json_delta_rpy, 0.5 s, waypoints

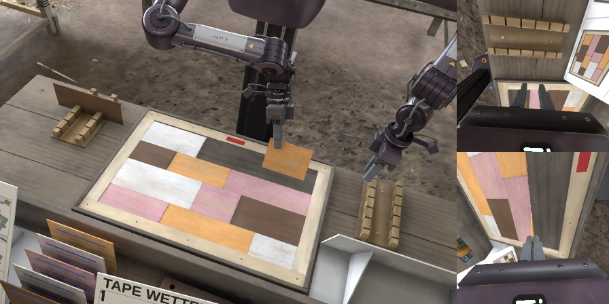R 343 135 111, 40 25 -88, -91 1 -41, 2. L 383 388 147, 9 -17 -98, 100 -1 9, 24. Base. Camera 1226 204 979, -67 -16 -73, -32 94 9

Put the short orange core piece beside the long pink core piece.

{"right": {"position": {"x": 9.9, "y": 30.4, "z": -30.3}, "rotation": {"roll": 0.4, "pitch": -1.6, "yaw": 0.0}, "grip": 0.00}, "left": {"position": {"x": 0.3, "y": -0.6, "z": 0.5}}, "base": {"forward": -0.1, "left": -0.1, "turn_left": 0.0}}
